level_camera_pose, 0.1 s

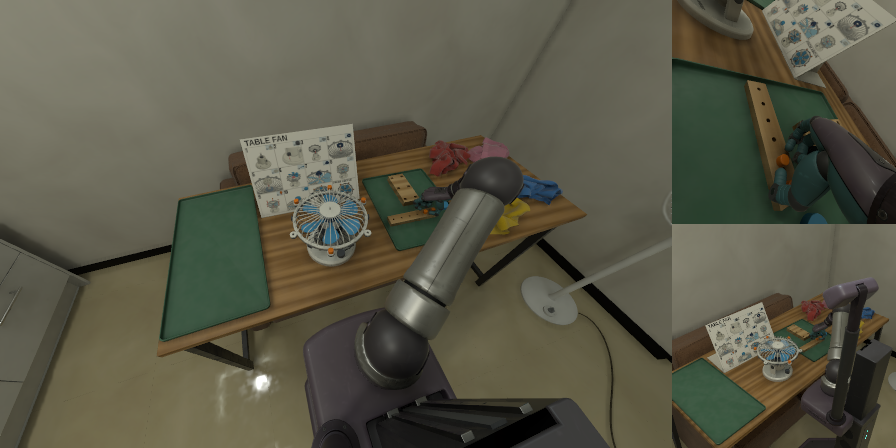R 359 689 597, -4 100 2, -89 -4 46, 15, tips 18 26 106, 17 68 108, 7 44 75, -10 40 66, -21 39 59. Base. Camera 708, 0 79 61, 100 0 0
R590672399496600502411496546015t500500500i500500500m500500500r500500500l500500500 B500500500

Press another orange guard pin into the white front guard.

R590672399497600502411496546015i500501501m500500499r500501499l499500500
